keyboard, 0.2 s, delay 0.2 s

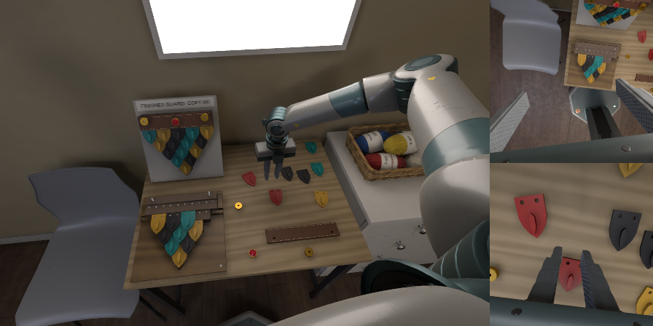R 101 703 524, 0 100 0, 98 0 19, 28. L -361 78 376, 0 100 0, 93 0 37, 128. Base. Head -21 50. Camera 769, 0 77 64, 100 0 0

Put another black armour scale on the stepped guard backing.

R> d17 f15 w10
